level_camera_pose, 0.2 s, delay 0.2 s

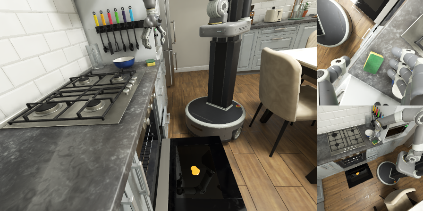R -44 153 1105, 0 100 0, -86 0 -51, 92, tips 0 -59 176, 30 57 178, 0 57 178, -30 57 178. Camera 1159, -6 51 86, 99 12 0
R489538526500600500414500449092t500500500i500500500m500500500r500500500

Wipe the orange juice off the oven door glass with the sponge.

R481544538500600500403500477092
